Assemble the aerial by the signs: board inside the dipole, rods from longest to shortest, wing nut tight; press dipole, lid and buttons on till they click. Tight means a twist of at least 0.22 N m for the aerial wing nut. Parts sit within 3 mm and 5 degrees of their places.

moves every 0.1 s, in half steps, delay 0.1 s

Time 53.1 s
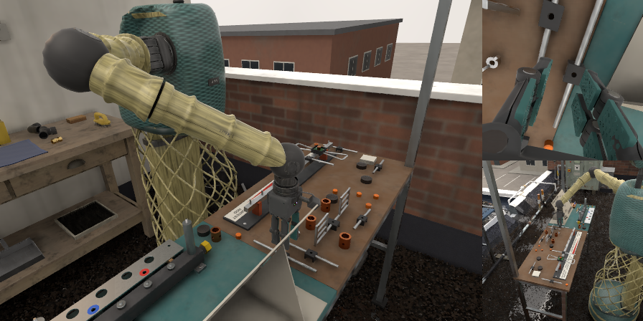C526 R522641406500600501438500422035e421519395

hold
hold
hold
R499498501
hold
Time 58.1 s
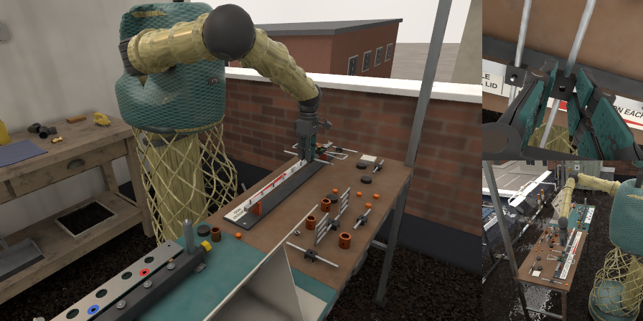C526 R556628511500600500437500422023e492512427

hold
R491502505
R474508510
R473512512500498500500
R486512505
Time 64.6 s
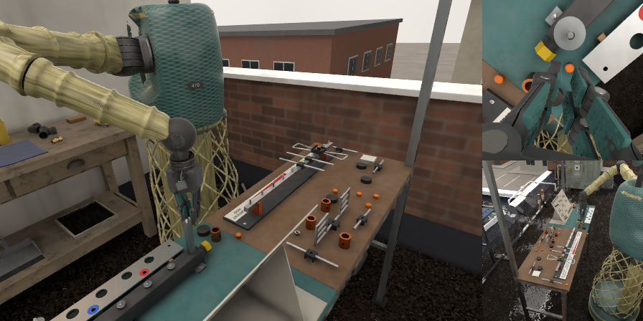C526 R458622415500600499402500520013e353508415

R448438444501516501500e438478527
R440460430501516501500e440492526
R439482423500516500500e447504522
R440498414500518500500e458510517
R445508412499518501500e476514509
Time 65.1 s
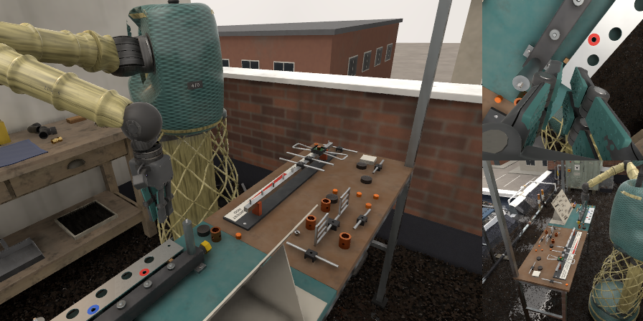C526 R443610397501600500406501535013e336504422

R450518410499516501500e484518504
R454526409499516501500e492520500
R457530409500516500500e503520494
R460534409500518500500e510522490
R465536410499518501500e516524488
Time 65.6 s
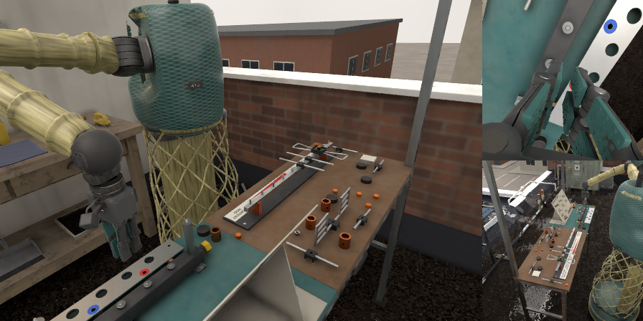C526 R429616372501600501413500550013e332509423

R469540411499516501500e522526485
R471542410497516500500e529530481
R472544411497516500500e532530481
R475546411499516501500e539534480
R476548410499516501500e548536478
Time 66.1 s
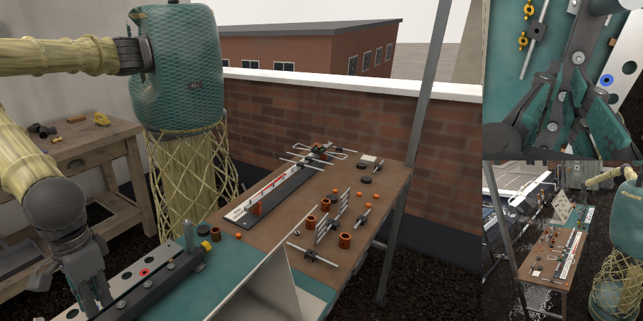C526 R421628347500600501422500563013e338516419

R481550412497516500500e552542476
R485550416497512500500e552550479
R490542433497508500500
R495534453
R498518477
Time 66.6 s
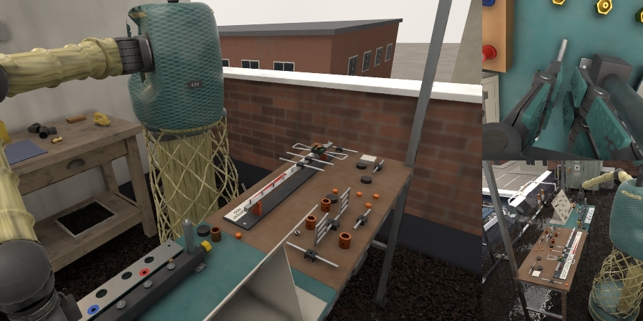C526 R416641325501600501430500571013e352528413

hold
hold
R503500503499500501500
R503504500
R507524505
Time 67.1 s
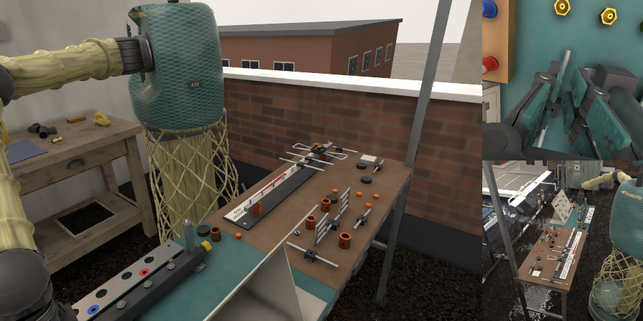C526 R416642323500600500430500571013e355531412

R510544510499498501500
R508546509
R506532503
R501516501
Re496508501
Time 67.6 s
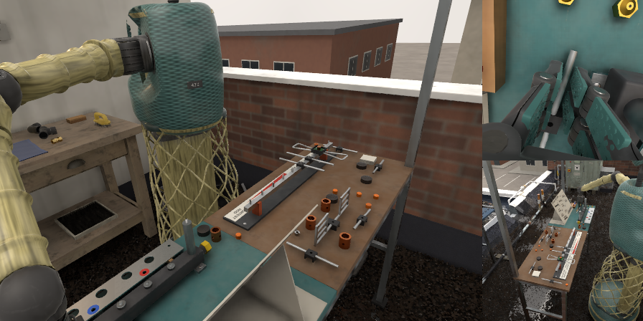C526 R417652324500600500429500571013e358535411

hold
hold
R503496500
R503498500500500500487
R501498501
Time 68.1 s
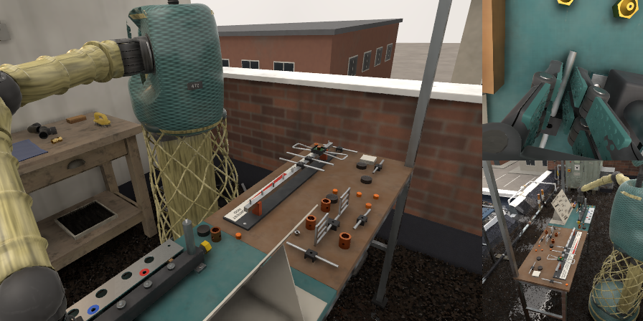C526 R417652324500600499429500571013e358536412

hold
hold
R501494501
R501470501
R505444506
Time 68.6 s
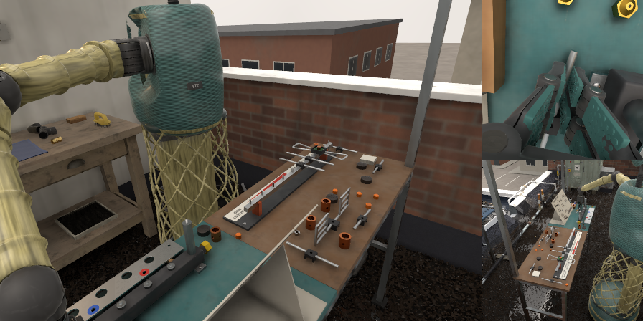C526 R417651324500600500429500571007e358535412

R520428525500498500500e477458505
R538428547501496501500
R553444566501490501500
R565462579501484501500e491460505
R569474586501480501500e496470504
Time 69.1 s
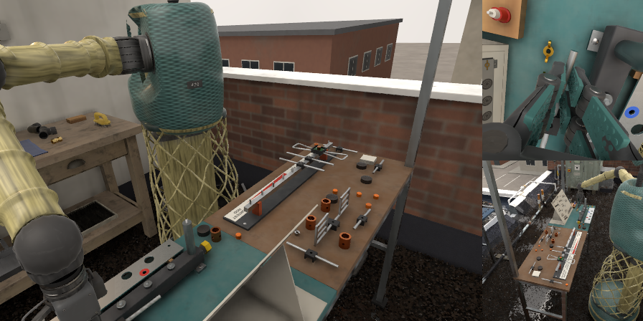C526 R426634335499600499425500567007e352523413

R569478586503476500500e500476503
R570480588501472499500e506478500
R570484588501472499500e510482499
R572486586503474500500e517482498
R573488588503474500500e526482495
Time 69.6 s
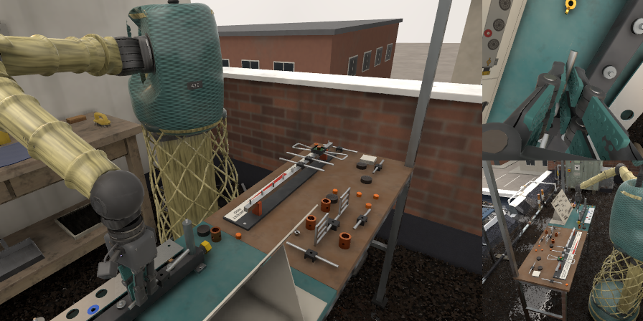C526 R445629359499600499412500547007e352516414

R572490586500472500500e530484494
R570490588500472500500e530488494
R570492588503474500500e537488493
R569494586503474500500e544490492
R570494588501472499500e547492492
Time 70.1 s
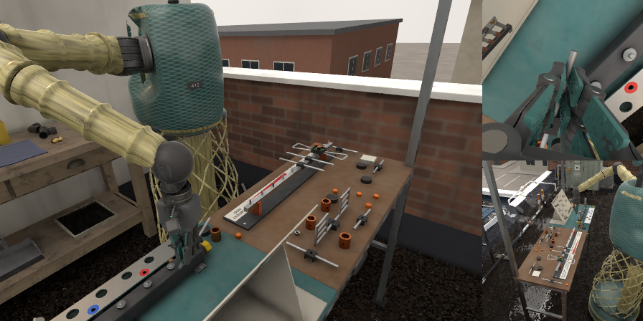C526 R464626383499600499403499523007e361511413

R569494586500472500500e548488493
R569494586500474500500e557488494
R570494588503474500500e560492494
R572494586503474500500e562496494
R570496585500474500500e567496495
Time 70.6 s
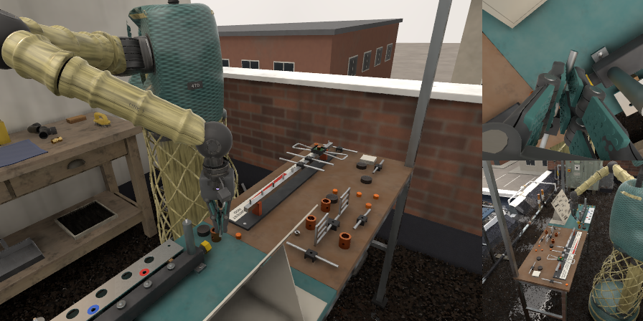C526 R482625407499600499400499497007e376508411

R569498586500472500500e571498497
R569498586500472500500e574498500
R569500586501474499500e579498503
R569500589501474499500e581502504
R570498588500472500500e579504506
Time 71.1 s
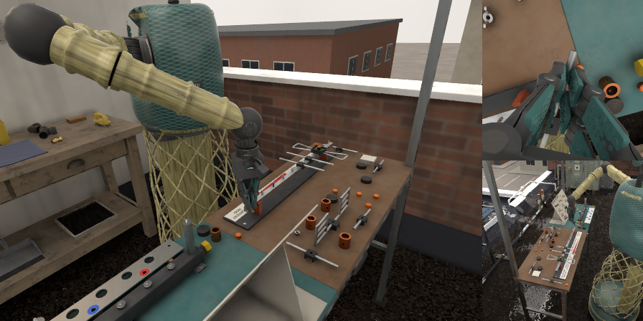C526 R501625431499600499404499472007e397507411

R569500586500472500500e586506510
R569502586501474501500e586506513
R570500588501474499500e587506517
R569502586501472499500e588508522
R569504586500472500500e587514523
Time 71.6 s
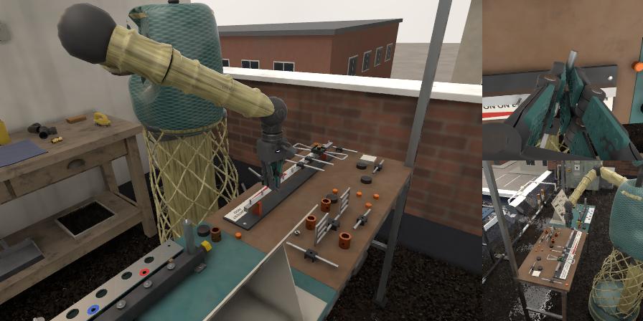C526 R520625456499600499415499448007e421508414

R570504585500474500500e588514527
R569506586501474499500e587512532
R569506586501476499500e588518536
R569508586500476500500e589522540
R568512585500480500500e587520544
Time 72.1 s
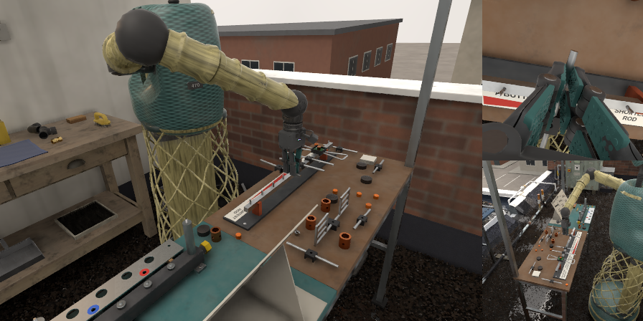C526 R539626480499600499430499428007e445512423

R565514582501486499500e579522544
R551516564e561520536
R535520544499498499500e544520527
R518514522e525516515
R505504506e507504505
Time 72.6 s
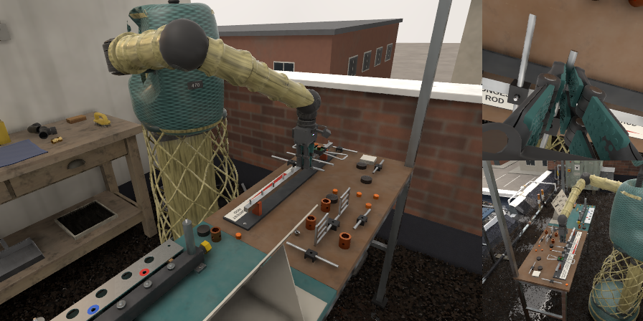C526 R552631497499600499437498422007e465518434

R499500501501500499500e500502500
Re499502499
hold
R500500494
R497498476497500503500
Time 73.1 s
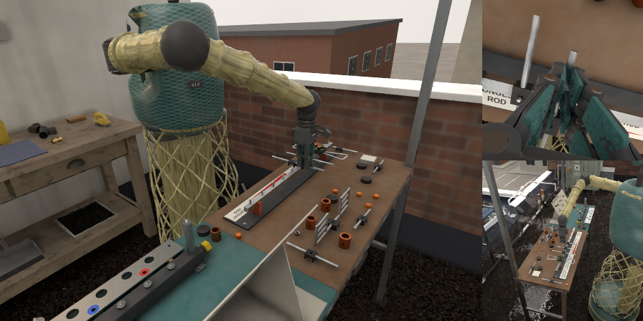C526 R552631498499600499437499422007e466519435

R494496459494498505500
R494500467
R498506489
R500510500
R501512501
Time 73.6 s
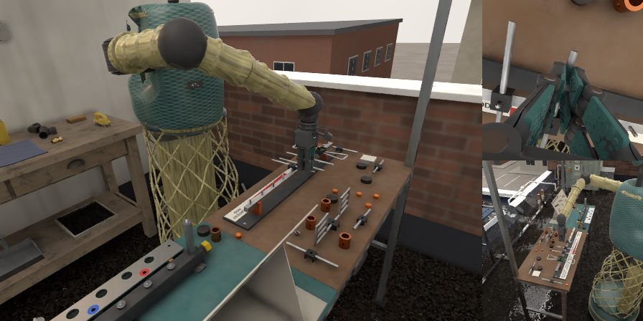C526 R552632491497600497438496422007e465517434

R500514500e504516502
R500518500
R500520500
R500518500
R500512500
